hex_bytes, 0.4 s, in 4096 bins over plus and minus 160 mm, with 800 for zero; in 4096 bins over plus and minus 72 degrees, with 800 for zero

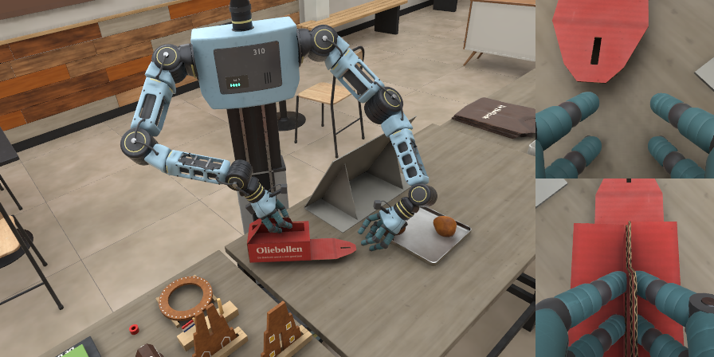R -33 814 970, 50 87 -2, -4 0 -100, 0, tips 18 -4 130, 19 10 131, -19 8 131, -19 -6 131. L 226 907 984, -71 70 0, 0 0 100, 35, tips 18 25 131, 19 -26 131, -19 -26 131, -19 26 131. Base. Camera 939, -5 55 83, 100 10 0

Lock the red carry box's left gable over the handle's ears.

8F27CE6AA8057FE7F6FFF8008008008008008008008008008008008007FC8017FE800800800AFB800800800800800800800800800800800800800800800
